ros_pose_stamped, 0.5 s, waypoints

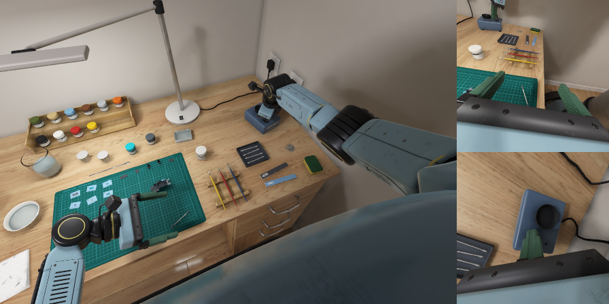R 614 -415 74, 37 -11 -92, 61 -72 33, 0. L 348 42 101, 1 -91 -42, -100 2 -6, 110. Camera 89 -29 659, 56 -24 -80, -40 -92 0
right_pose: {position: {x: 0.6143, y: -0.4147, z: 0.0735}, orientation: {x: 0.915, y: 0.353, z: 0.155, w: 0.121}}
right_gripper: {position: 0.0000}
left_pose: {position: {x: 0.3484, y: 0.0418, z: 0.1009}, orientation: {x: 0.577, y: -0.612, z: 0.398, w: 0.366}}
left_gripper: {position: 0.1100}

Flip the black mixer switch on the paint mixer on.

right_pose: {position: {x: 0.6044, y: -0.4130, z: 0.1081}, orientation: {x: 0.915, y: 0.353, z: 0.153, w: 0.119}}
right_gripper: {position: 0.0370}
left_pose: {position: {x: 0.3485, y: 0.0416, z: 0.1008}, orientation: {x: 0.577, y: -0.612, z: 0.398, w: 0.366}}
